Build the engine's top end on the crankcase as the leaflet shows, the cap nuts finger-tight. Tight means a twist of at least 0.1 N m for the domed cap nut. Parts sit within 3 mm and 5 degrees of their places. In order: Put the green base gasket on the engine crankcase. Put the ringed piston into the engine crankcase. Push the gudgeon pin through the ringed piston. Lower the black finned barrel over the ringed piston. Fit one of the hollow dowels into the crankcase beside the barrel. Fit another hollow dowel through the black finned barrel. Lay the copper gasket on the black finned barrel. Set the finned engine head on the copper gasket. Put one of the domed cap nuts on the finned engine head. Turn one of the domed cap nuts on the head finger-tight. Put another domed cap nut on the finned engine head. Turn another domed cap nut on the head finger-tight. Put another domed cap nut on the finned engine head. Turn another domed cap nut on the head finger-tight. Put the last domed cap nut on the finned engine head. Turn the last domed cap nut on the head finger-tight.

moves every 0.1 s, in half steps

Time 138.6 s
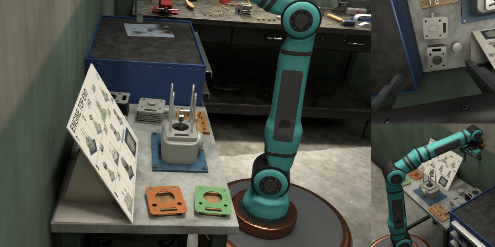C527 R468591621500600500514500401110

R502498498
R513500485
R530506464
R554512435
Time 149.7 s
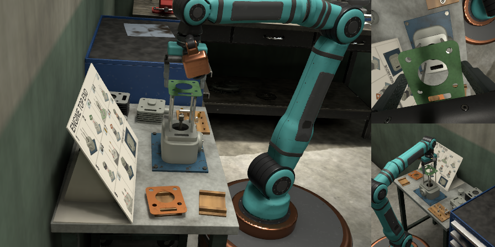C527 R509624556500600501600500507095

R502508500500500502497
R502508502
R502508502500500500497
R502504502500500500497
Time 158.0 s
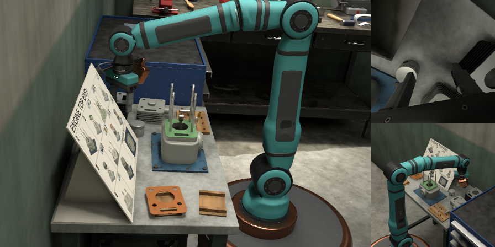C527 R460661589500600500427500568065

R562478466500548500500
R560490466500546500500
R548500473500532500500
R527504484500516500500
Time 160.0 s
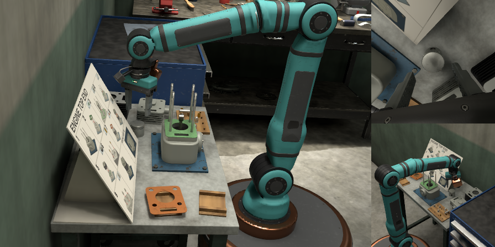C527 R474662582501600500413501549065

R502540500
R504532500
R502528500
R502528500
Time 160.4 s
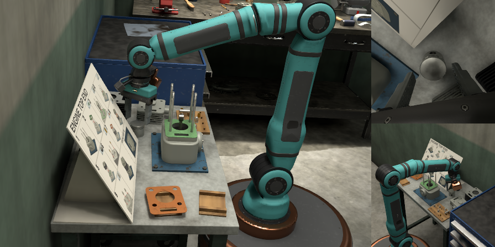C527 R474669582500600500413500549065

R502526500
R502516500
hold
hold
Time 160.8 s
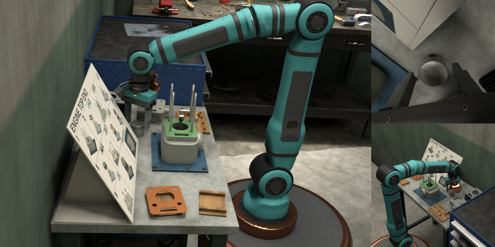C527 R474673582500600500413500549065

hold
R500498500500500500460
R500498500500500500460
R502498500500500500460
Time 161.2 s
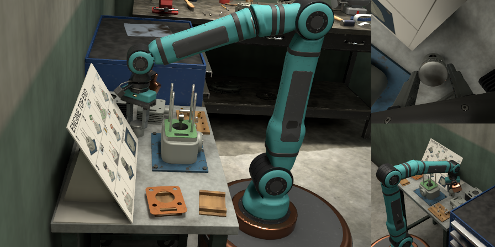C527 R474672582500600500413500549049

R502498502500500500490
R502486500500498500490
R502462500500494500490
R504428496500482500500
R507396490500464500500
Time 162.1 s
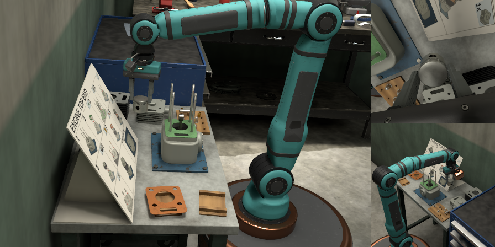C527 R477645577500600500400500506049

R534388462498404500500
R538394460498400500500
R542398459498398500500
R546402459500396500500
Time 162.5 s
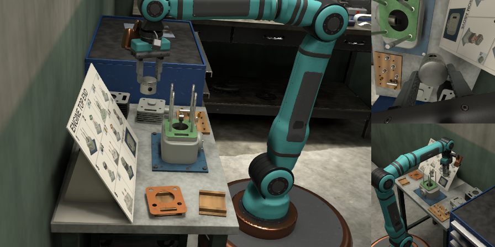C527 R483625570500600500415500447049

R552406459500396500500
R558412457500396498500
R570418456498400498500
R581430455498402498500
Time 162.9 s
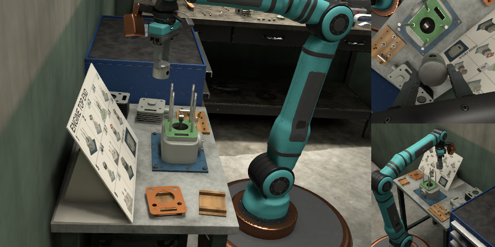C527 R493609562500600500465500406049

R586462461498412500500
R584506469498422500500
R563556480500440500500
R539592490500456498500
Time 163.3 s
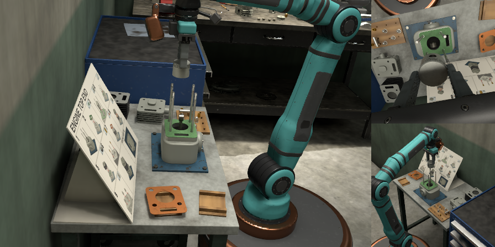C527 R508608556500600500516500401049

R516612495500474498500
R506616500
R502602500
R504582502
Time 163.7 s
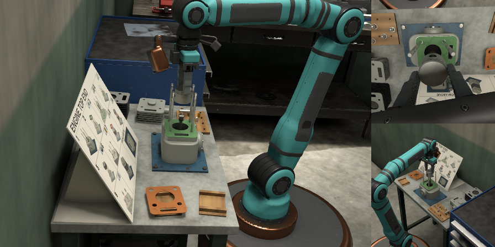C527 R509629555501600500527500404049

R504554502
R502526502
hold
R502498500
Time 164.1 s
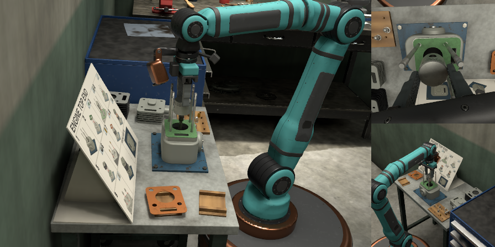C527 R509636555501600500527500404049

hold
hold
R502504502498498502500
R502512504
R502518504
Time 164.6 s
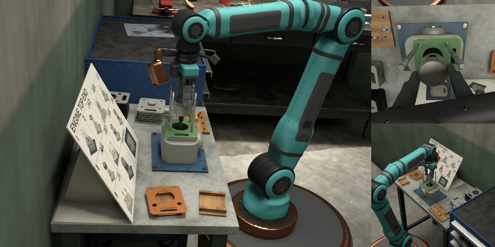C527 R510637556500600499528499404049

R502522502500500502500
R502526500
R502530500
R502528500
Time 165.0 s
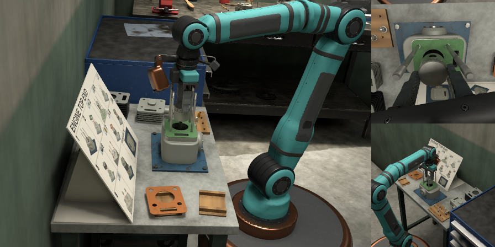C527 R510642556499600499528500404049

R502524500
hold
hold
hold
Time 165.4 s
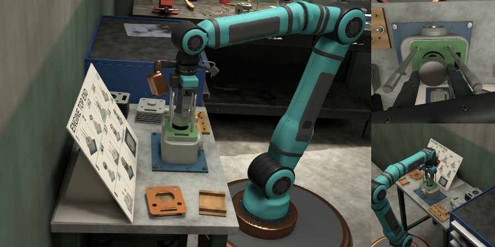C527 R510645556500600499528500404049

R502498500500500500513
hold
hold
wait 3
R502474502
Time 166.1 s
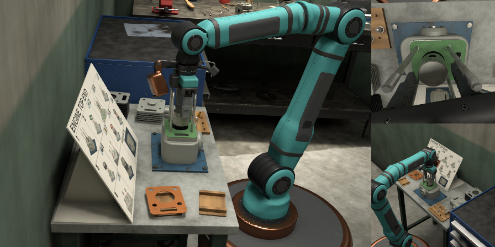C527 R510645556500600499528500404062

R502448502
R502418502
R502408502
R497412514498500506500
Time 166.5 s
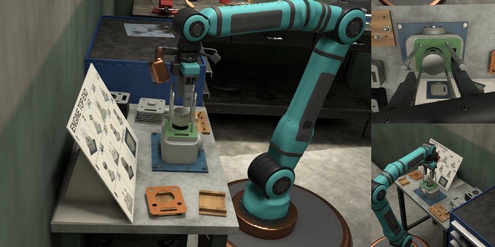C527 R510633556499600499528500404062

R494428530497502514500
R490454561492502535500
R487476583489504551478
R490496601488506563500
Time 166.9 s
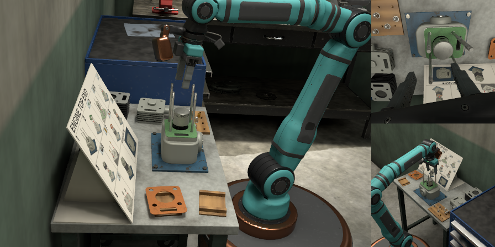C527 R507624565482598495527500404061

R494510609492508565460
R503524616501508552478
R515536623508510538500
R528552627515514519500
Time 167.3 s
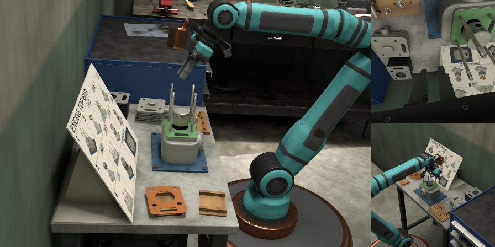C527 R507627585451587494521505402018

R535562624517516509500
R541572618516514501500
R545578610514512497500
R541580590506510498500
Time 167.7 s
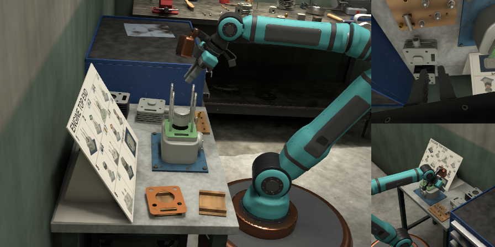C527 R514639606448585506513514402018

R536576572496506500500
R530572558488504505500
R523574547485500509500
R516580537481498513500
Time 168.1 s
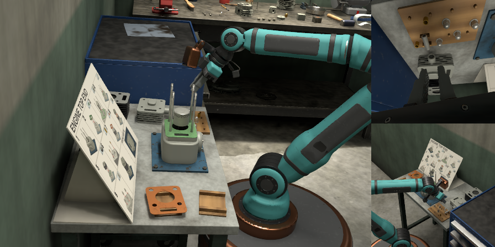C527 R520652618446584502510509401018

R510578527481498515500
R501570520487500513500
R495554510492500508500
R496532504496500504500
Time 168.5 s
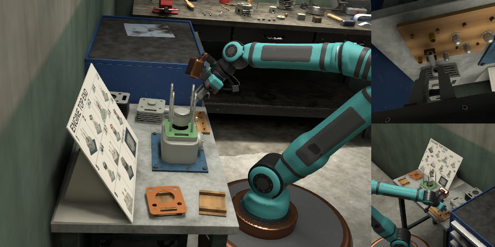C527 R521665621439579494511500401018

hold
hold
hold
hold
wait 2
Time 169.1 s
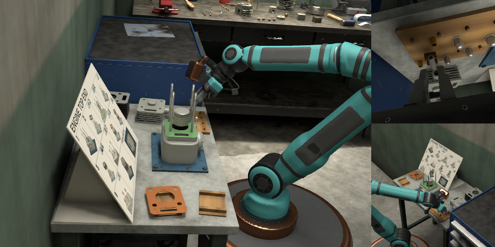C527 R520667621439579493511500401018

R498500502
hold
hold
hold
R492516500500504500500
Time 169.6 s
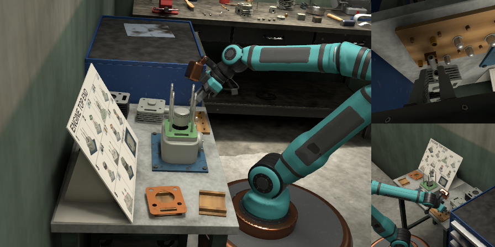C527 R520667621439579493511500401018

R486530501500506500500
R486538501500506500500
R494532502
R500520502
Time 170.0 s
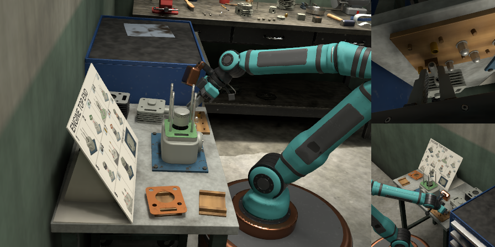C527 R518673621439579495507500400018

hold
R500500500
hold
hold
R500498502500500500483
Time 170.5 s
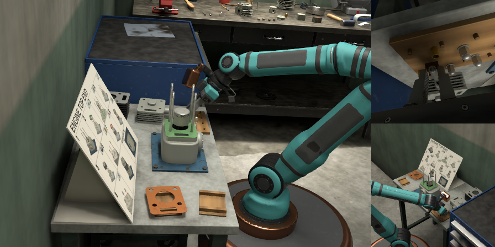C527 R518674621439579495507500400018

hold
hold
R500500500
R500496500
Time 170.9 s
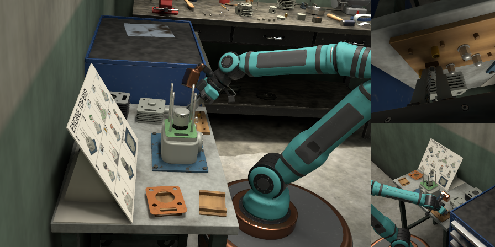C527 R518674622439579495507500400011

R500474500
R502448494
R510424471
R519414445
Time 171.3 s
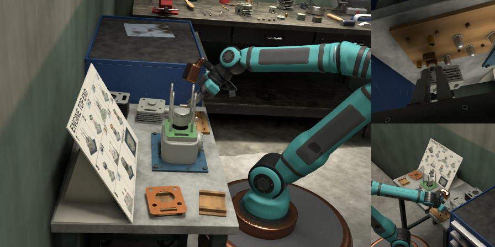C527 R518667620439579495507500400011

R524424426
R525442422
R523458422
R520468429
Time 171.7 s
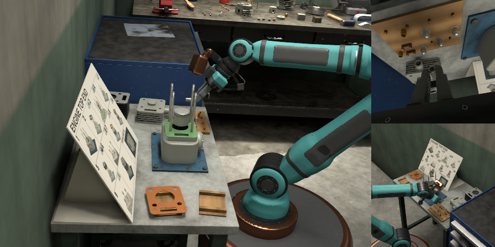C527 R523655606439579496507501400011

R516476435
R514482439
R515484441
R515484443
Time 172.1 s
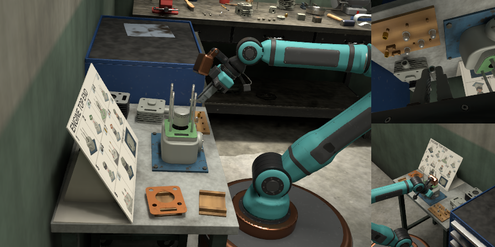C527 R526651595439579496507501400011

R513488443
R513490443
R511490443
R511490445
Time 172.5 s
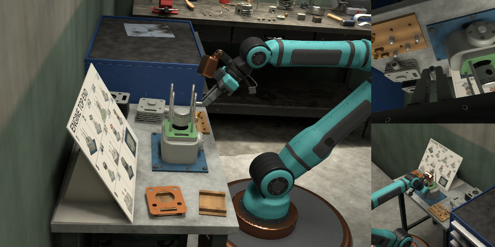C527 R529649585438579496507500400011

R509490443
R509494441
R508494439
R508496439
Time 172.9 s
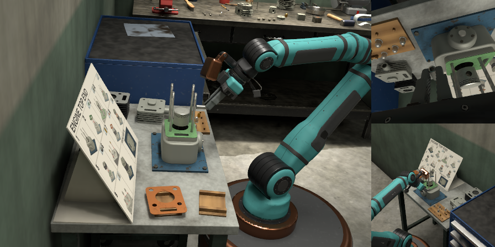C527 R531648574438579496507500400011

R506496440
R500502428
R491508418
R476510433
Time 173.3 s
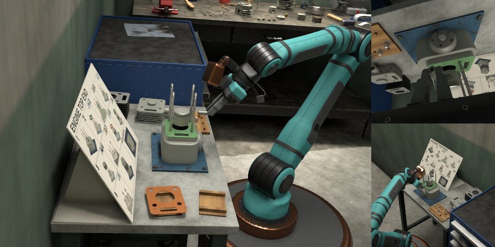C527 R531648562438579496507500400011

R466508460
R471504486
hold
hold
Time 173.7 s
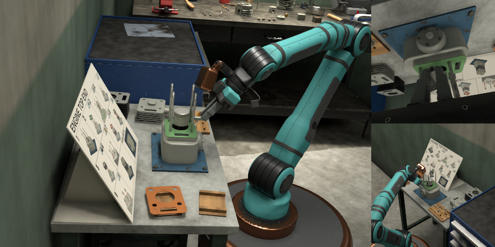C527 R526649557439579495507500400011

R500498500
hold
hold
hold
R502500498
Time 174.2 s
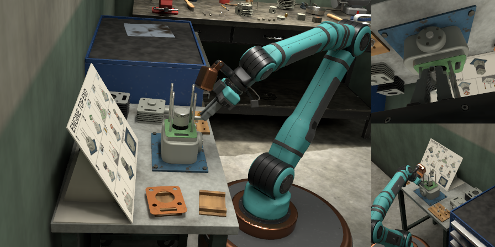C527 R526649557439579495507500400011

R502500496
hold
hold
hold
R498498498
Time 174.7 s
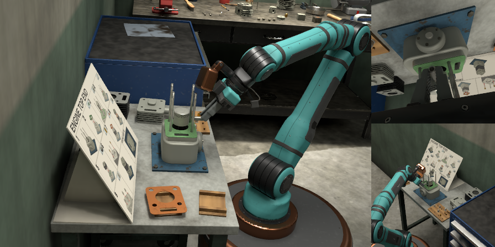C527 R526649557439579495507500400011

R494498498
R490498497
R488498497
R488498497
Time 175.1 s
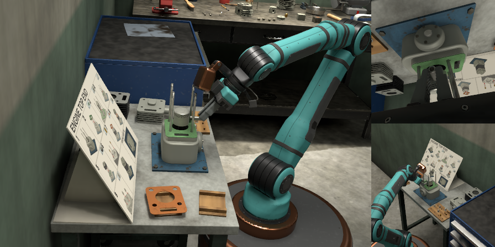C527 R524649557439579495507500400011

R488498499
hold
R496500498
hold
hold
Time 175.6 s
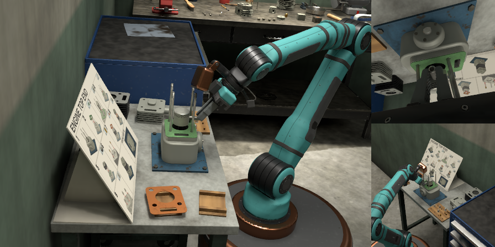C527 R523649557439579495507500400011

R490498499
R480498499
R472498498
R474500498
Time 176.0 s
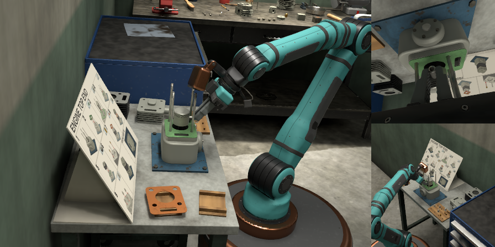C527 R520649556439579495507500400011

R484498497
hold
hold
hold
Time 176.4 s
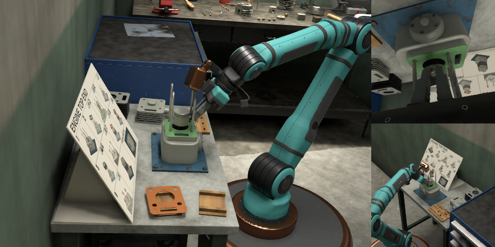C527 R518649556439579495507500400011

R500500500500500500510
R500500500500500500507
hold
hold
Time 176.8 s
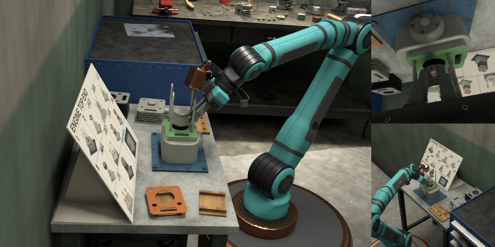C527 R518649556439579495507500400018

R510498499
R530498500
R544498501500500504500
R544500501500500508500
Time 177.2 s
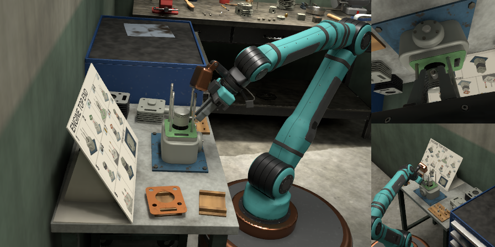C527 R523649556438578496507500400018

R534504498499500514500
R518506493497500520500
R508506492497500524500
R502506492498500526500
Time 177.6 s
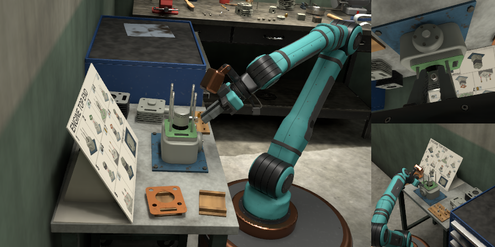C527 R526650556428569495507500400018

R502504492500500526491
R500504492500500526500
R494506492499500520500
R482506493499500512500
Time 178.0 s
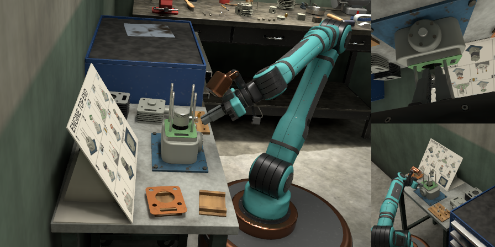C527 R526651555419558494507500400009

R476504495
R472502498
R474500498
R476498497
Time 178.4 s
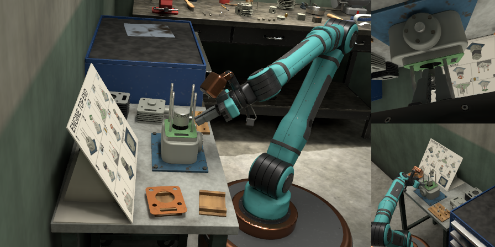C527 R521651554418557494507500400009

R476498497
R476498495
R480500497
hold
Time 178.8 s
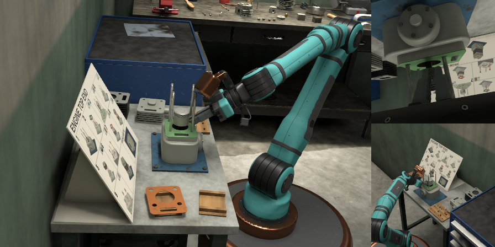C527 R517651554418557494507500400009

hold
hold
R526492500
R550484505
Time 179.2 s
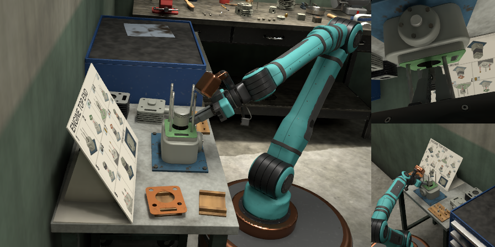C527 R519651554418557495507500400009

R571476522498500494500
R568474538497498486500
R545478545497498482500
R515484543497498480500
